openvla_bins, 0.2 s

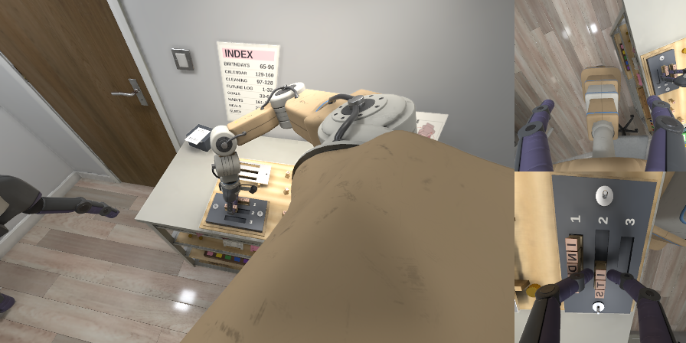R -88 133 715, -1 66 75, -17 74 -65, 18, tips 0 -18 146, 0 17 146. L -288 118 277, 0 64 77, 50 -66 56, 126, tips 0 75 146, 0 -74 147. Base. Head -60 50. Camera 697, 0 -64 -77

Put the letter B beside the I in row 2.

128 125 124 128 128 128 40 128 128 128 128 128 128 128 128 128 128 128 128 255 128 128 128 128 128 128 128 128 128 128 128
